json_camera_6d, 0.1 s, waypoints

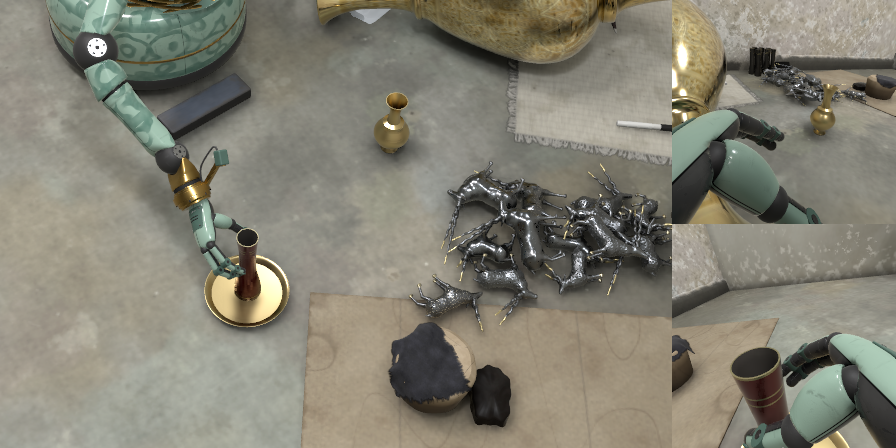R -155 51 1770, 76 51 41, -23 79 -56, 54, tips 13 5 105, 18 72 105, 3 71 105. L -44 -475 2111, -27 96 7, -95 -28 17, 81, tips 13 10 103, 18 -89 104, 3 -89 105. Camera 1631, 7 -56 -83
{"right": {"position": [-0.155, 0.051, 1.770], "rotation": [0.613, -0.328, -0.719, -0.233, 0.794, -0.561], "gripper": 0.054, "thumb": [0.013, 0.005, 0.105], "index": [0.018, 0.072, 0.105], "middle": [0.003, 0.071, 0.105]}, "left": {"position": [-0.044, -0.475, 2.111], "rotation": [-0.181, 0.026, -0.983, -0.945, -0.280, 0.167], "gripper": 0.081, "thumb": [0.013, 0.010, 0.103], "index": [0.018, -0.089, 0.104], "middle": [0.003, -0.089, 0.105]}}

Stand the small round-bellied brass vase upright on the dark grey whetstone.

{"right": {"position": [-0.156, 0.052, 1.769], "rotation": [0.613, -0.328, -0.719, -0.233, 0.794, -0.561], "gripper": 0.056, "thumb": [0.013, 0.005, 0.105], "index": [0.018, 0.073, 0.105], "middle": [0.003, 0.073, 0.105]}, "left": {"position": [-0.044, -0.475, 2.111], "rotation": [-0.181, 0.025, -0.983, -0.946, -0.279, 0.167], "gripper": 0.081, "thumb": [0.013, 0.010, 0.103], "index": [0.018, -0.089, 0.104], "middle": [0.003, -0.089, 0.105]}}
